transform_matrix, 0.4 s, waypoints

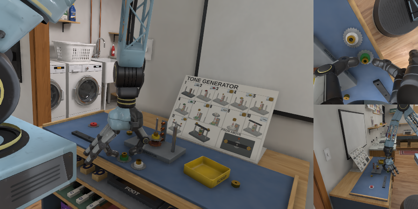R 482 8 26, 1 -1 -100, -80 60 -1, 34, tips 0 -30 158, 30 120 161, 0 27 160, -30 118 163. Camera -99 -438 411, 84 48 -26, 52 -85 9
matrix: -0.603 -0.798 0.008 0.482 -0.798 0.603 -0.007 0.008 0.001 -0.011 -1.000 0.026; gripper: 0.034; thumb: 0.000 -0.030 0.158; index: 0.030 0.120 0.161; middle: 0.000 0.027 0.160; ring: -0.030 0.118 0.163

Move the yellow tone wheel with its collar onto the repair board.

matrix: -0.603 -0.798 0.008 0.505 -0.798 0.603 -0.007 0.001 0.001 -0.011 -1.000 0.103; thumb: 0.000 -0.029 0.158; index: 0.030 0.125 0.157; ring: -0.030 0.125 0.157
